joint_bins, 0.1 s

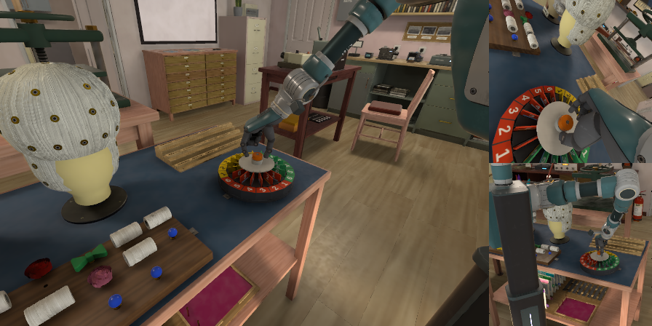R joints 71 125 -128 114 -147 0 -138, 169 -506 94, 0 -1 -100, 99 -15 0, 26, tips 15 18 125, 15 75 125, 7 43 74, -10 40 66, -21 39 59. Torso joints 741. Base. Camera 272 102 414, -10 -86 -50, -100 9 4

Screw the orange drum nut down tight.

99 117 144 119 121 105 126 55 128 134 127 127 124 128 128 128 128 128 128 128 128 128 128 128 128 128 128
